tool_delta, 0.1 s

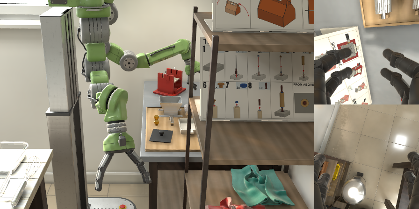R -92 655 918, 13 87 -48, -96 -2 -29, 126, tips 18 -74 147, 18 74 147, -18 74 147, -18 -74 147. L 258 731 1976, 43 90 8, -89 42 16, 49, tips 18 33 147, 18 -32 147, -18 -32 147, -18 33 147. Base. Camera 869, 1 40 92, 100 -2 0

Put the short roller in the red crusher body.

R500500500500500500500i500500500m500500500 L553501517488508491501t500501500i500500500m500500500r500500500 B500500500
